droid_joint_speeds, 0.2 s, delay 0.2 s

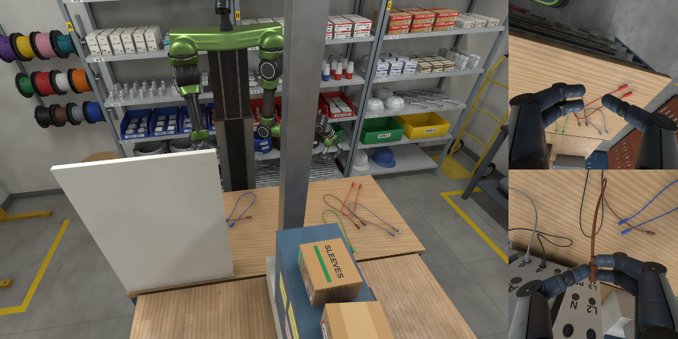R joints -10 25 102 -40 -106 -126, 605 -201 254, 4 0 -100, -47 88 -2, 5, tips 0 -11 127, 12 10 130, -12 10 131. L joints 50 -12 128 -22 -81 -129, 303 518 152, 22 4 -97, -17 99 0, 21, tips 0 20 130, 12 -18 130, -12 -19 130. Torso joints 763. Base. Camera 1507 -64 1113, -78 9 -63, 14 99 -3

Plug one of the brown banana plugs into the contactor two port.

[0.13, 0.06, -0.75, -0.15, 0.31, 0.81, 1.00, 0.000, 0.000, 0.000, 0.000, 0.000, 0.000, 0.000, 0.000, 0.000, 0.00, 0.00, 0.00, 0.00, 0.00, 0.00, 0.83, 0.000, 0.000, 0.000, 0.000, 0.000, 0.000, 0.000, 0.000, 0.000, 0.000, 0.000, 0.000, 0.00]
